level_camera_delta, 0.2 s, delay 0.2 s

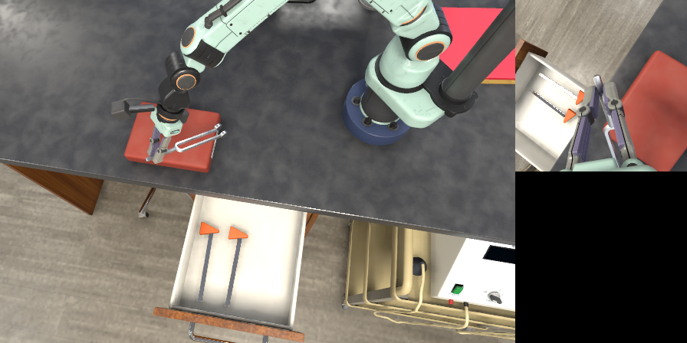R -196 658 296, -40 87 -30, -61 0 79, 7. Camera 962, 0 93 36, 100 0 0

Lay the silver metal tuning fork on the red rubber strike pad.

R447511576498524503493
